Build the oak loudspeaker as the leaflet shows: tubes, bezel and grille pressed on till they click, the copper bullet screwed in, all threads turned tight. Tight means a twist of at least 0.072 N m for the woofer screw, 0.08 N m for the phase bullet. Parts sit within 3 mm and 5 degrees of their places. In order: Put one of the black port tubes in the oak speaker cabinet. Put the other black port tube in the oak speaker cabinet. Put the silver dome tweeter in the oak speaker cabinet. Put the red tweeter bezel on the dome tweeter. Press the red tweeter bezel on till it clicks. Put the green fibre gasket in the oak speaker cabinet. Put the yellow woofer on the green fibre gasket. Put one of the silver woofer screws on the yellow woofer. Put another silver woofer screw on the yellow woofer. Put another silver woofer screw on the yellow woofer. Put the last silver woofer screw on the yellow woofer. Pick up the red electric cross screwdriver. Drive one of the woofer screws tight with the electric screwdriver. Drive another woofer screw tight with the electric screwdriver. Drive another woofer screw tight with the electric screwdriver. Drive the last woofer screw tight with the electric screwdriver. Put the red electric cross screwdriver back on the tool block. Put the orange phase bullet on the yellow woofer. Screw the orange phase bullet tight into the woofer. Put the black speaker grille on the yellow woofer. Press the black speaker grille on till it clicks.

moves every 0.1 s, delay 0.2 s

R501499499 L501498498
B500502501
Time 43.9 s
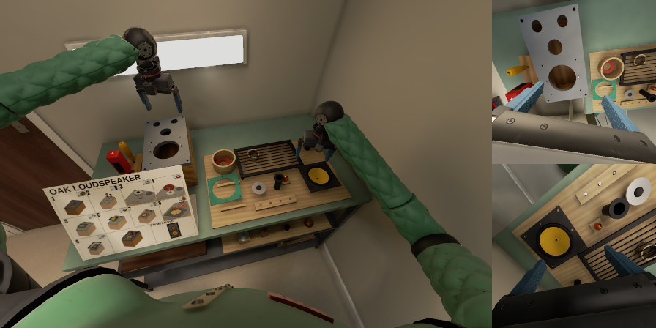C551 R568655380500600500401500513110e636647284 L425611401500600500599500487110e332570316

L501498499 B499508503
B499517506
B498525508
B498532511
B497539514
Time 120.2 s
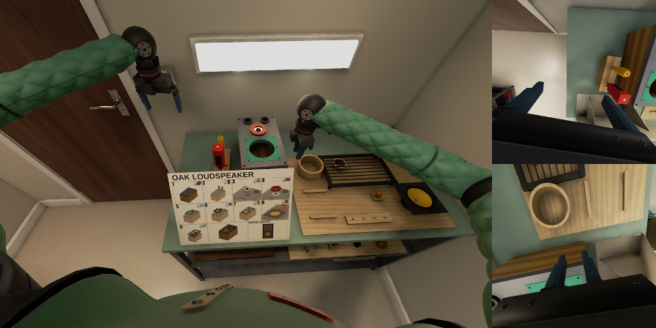C551 R558649379500600500508500400051e658605302 L424611401500600500599500487110e331569316

R557504494
R556504492e526486469
R557505491e525484469
R557505490
R555505489
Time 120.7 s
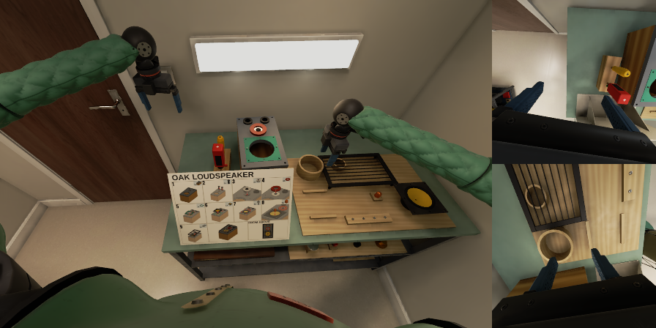C551 R590652376500600500508500400064e674598283 L424611401500600500599500487110e331569316

R557505488
R556504488
R556504487500501500500
R554504487
R556505485
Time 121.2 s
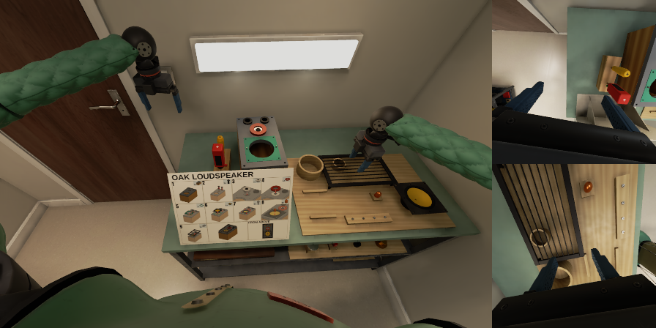C551 R616655371500600500507500400064e684590264 L424611401500600500599500487110e331570316

R555505483
R553504482
R553504480
R552504479
R552504478e507482476
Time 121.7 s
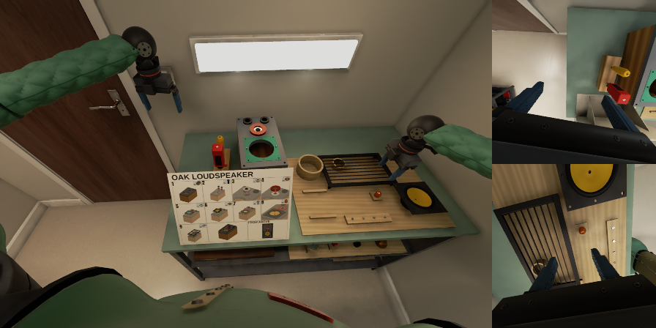C551 R648658361500600500507500400064e691581246 L424611401500600500599500487110e331570316

R552504478
R552504478
R549507479500501500500
R543509482
R529513487
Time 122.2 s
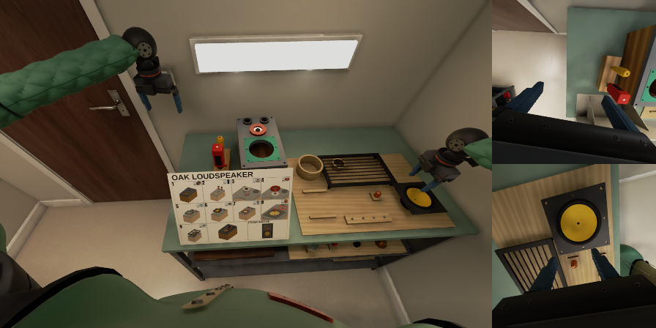C551 R672662352500600500507500400064e694571232 L424611401500600500599500487110e331570317

R513516493
R503514497
R500508499
R499503499
R498500499
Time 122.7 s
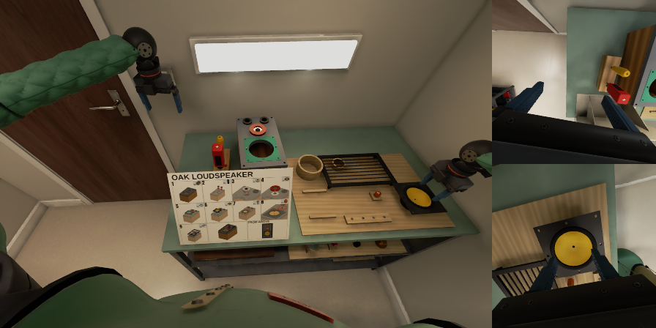C551 R680669348500600499506499400064e694571230 L424611401500600500599500487110e330570317

hold
hold
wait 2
R498497499
hold
R498497499
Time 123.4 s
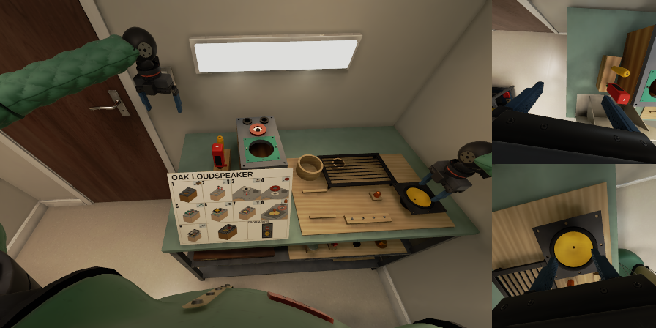C551 R680669348500600499506499400064e694571230 L424611401500600500599500487110e330570317

hold
hold
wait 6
R497508500
R496517500501499499500
R496521500
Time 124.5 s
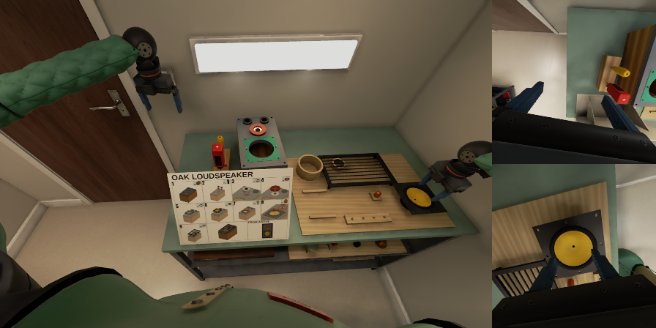C551 R679670349500600500506500400064e694571230 L424611401500600500599500487110e331570317

R498518499
R499513499
R499506499500500500518
hold
hold
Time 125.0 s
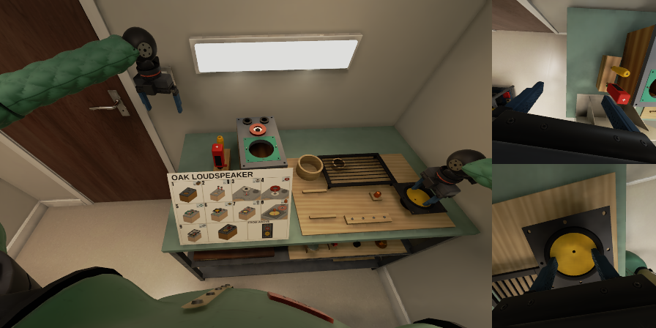C551 R679679349500600500507500400070e694575232 L424611401500600500599500487110e330570317

hold
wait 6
R497487500
R493475501
R481465505
R466465508
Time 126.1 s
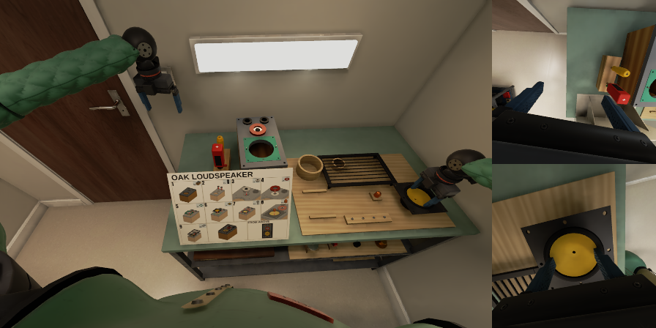C551 R677676349500600500507500400073e694574231 L424611401500600500599500487110e330570316

R454469512e498506518
R449473514
R448475515
R450477514
R449478514
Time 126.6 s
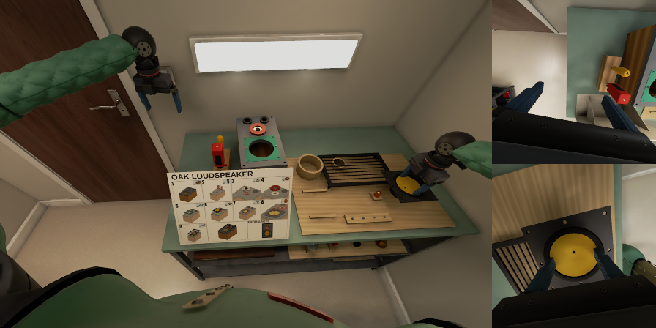C551 R656662355501600500507500400073e693575238 L424610401500600500599500487110e330570316

R449478513
R448477513501499500500
R448476514
R447477513e487515539
R449478513e486514540
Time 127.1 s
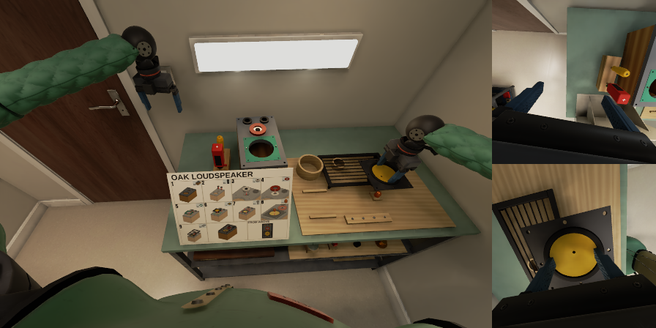C551 R629652362501600500508500400073e689583251 L424610401500600500599500487110e330570316

R448477514e484515542
R449478513e482516543
R448477513500499501500e479515545
R449477513e477513546
R449477513
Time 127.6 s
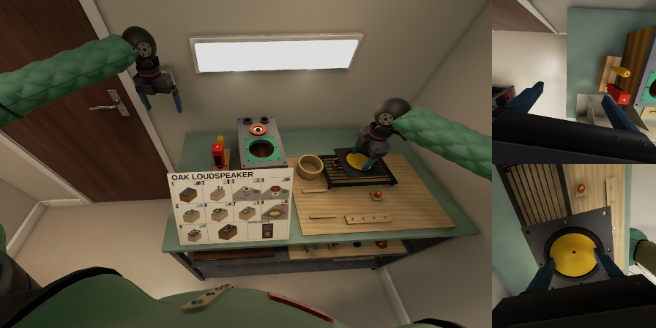C551 R603642369501600500508500400073e682589270 L424611401500600500599500487110e331570316

R450478513
R450478513
R449478513
R450480512
R449482513
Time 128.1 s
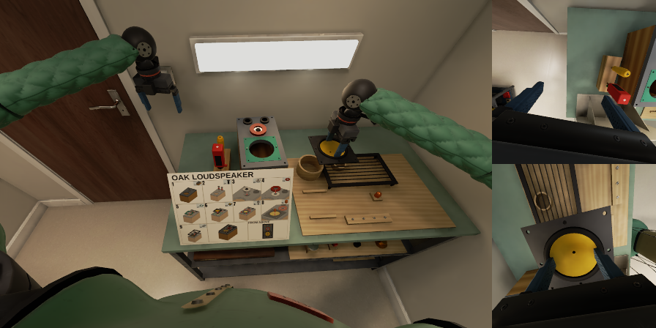C551 R576633376500600500509500400073e669594292 L424611401500600500599500487110e331569315

R448485513
R447488513500499500500e463494546
R447492513e465484545
R448494514e461490542
R447497514e456501539
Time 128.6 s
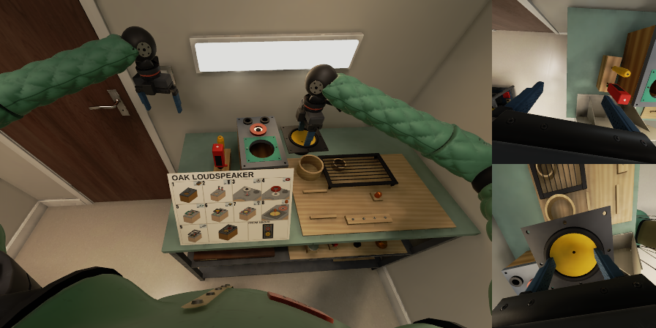C551 R549627384501600500509500400073e652593314 L424611400500600500599500487110e331569315

R450499513
R451501512
R456503511
R469507507
R482509503
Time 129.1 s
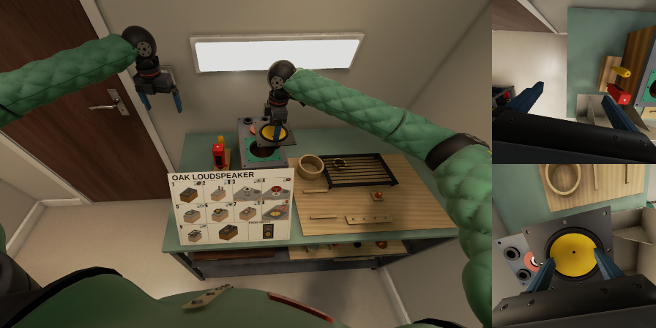C551 R522629391501600500509500400073e631595330 L425611400500600500599500487110e332569315

R493509500
R499505499
hold
R501497499
R501496499
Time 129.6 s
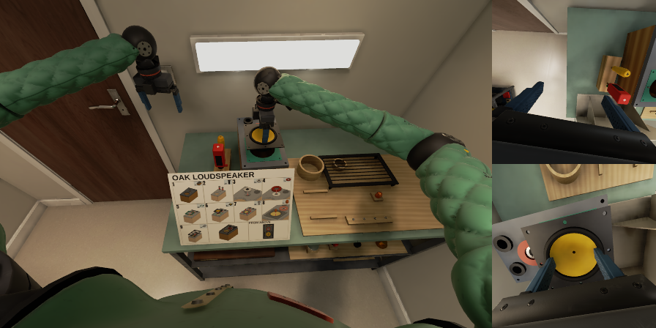C551 R517634392500600500509500400073e627598332 L425610400500600500599500487110e332569315

hold
hold
hold
hold
hold
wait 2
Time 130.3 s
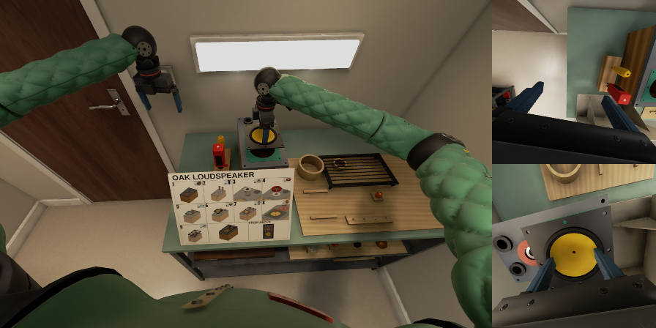C551 R517634392500600500509500400073e627598332 L425611400500600500599500487110e332569315

hold
R501503499
R502510499
R502517498
R502520498
R501521498
R501518499
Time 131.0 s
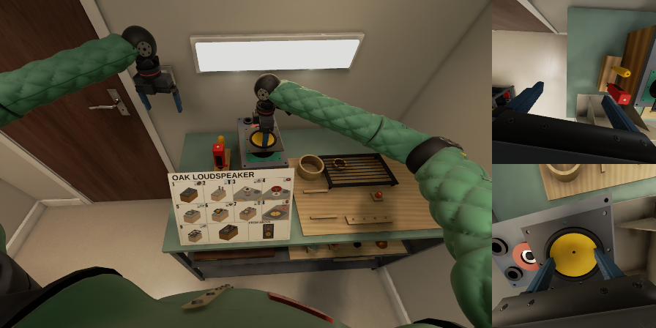C551 R518644392500600500509500400073e627601330 L425611400500600500599500487110e332569315

R501511498
R501506498
R501500499
hold
hold
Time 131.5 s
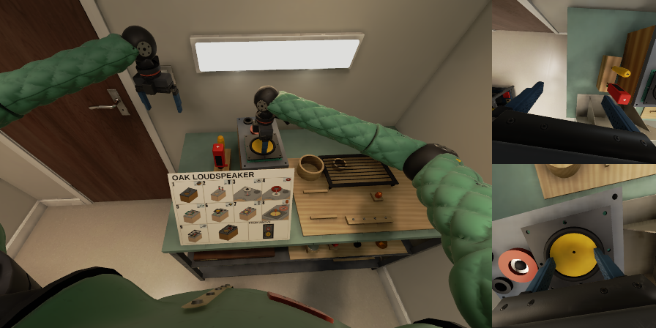C551 R518650392500600500509500400073e627605329 L425611400500600500599500487110e332569315

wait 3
R500497498
R500499498
R501501499
R501501499
R501501499
R501501498
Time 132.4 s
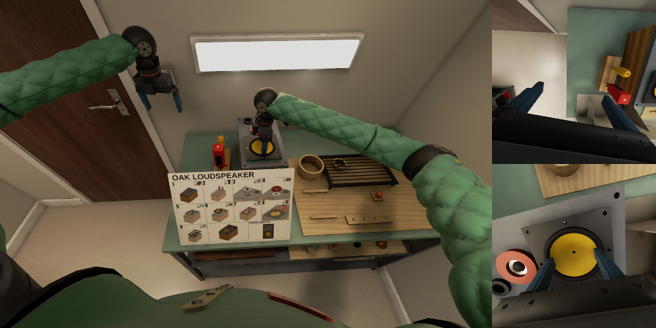C551 R518651392500600500509500400073e627605328 L425611400500600500599500487110e332569315

R501500498
hold
hold
R501498498500500500490
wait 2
R501498499500500500497
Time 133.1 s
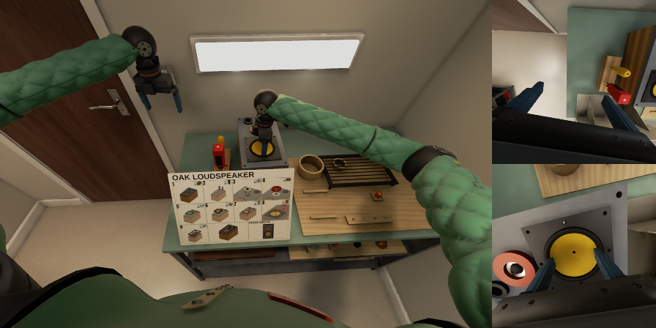C551 R518652392500600500509500400073e627606328 L425611400500600500599500487110e332569315

hold
hold
hold
hold
R501499498
R503499498
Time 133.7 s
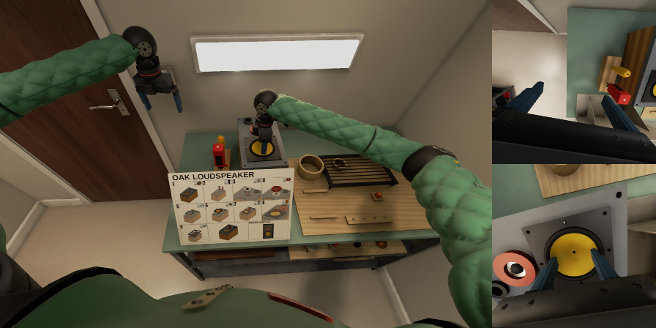C551 R518652393500600500509500400062e627606329 L425611400500600500599500487110e332569315

R503499498
hold
hold
hold
R504488496
R509479492e506490501
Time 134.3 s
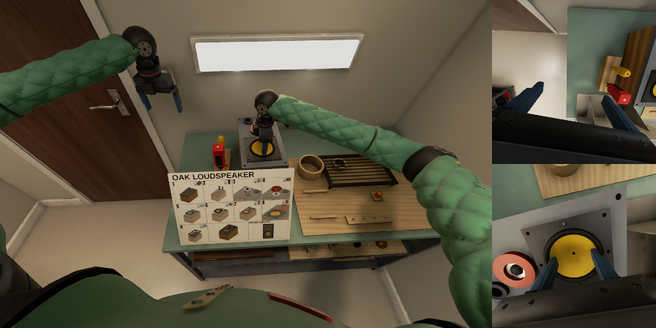C551 R518652392500600500509500400062e627606328 L425611400500600500599500487110e332569316

R523480484
R536488475500502500500
R545494468500503500500
R547498467500504501500
R546503467500504500500
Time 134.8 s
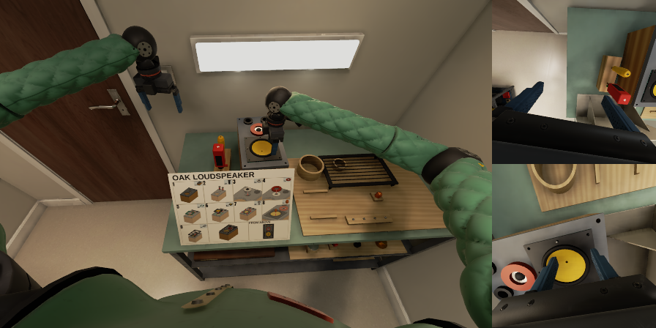C551 R532646383501600500507500400062e641602320 L425611400500600500599500487110e332569315

R547507467500503500460
R544509468499503500460
R545512467499504500460
R544514469500504500460e533494460
R544517469500503500500
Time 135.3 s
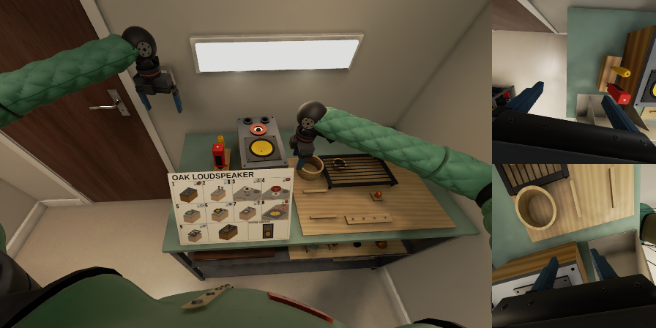C551 R555650367500600500500500400039e662602299 L424611401500600500599500487110e331569316

R544519469500503500500
R544520469500504500500
R543519469500504500500
R542520470499503500500
R543520470499503500500
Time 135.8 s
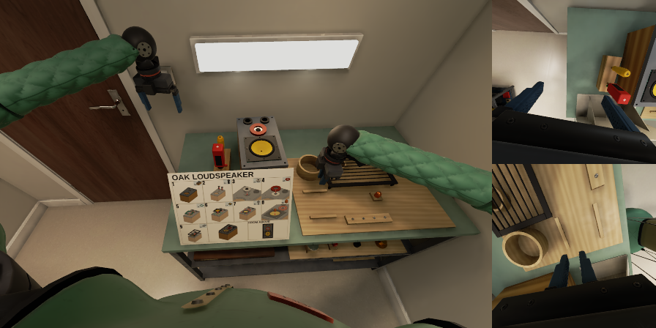C551 R577660351500600501494501400021e678597275 L424611401500600500599500487110e331570316

R543520470500504500500
R544520468500504500500
R542521469500503500500
R538523473500503500500
R531525478
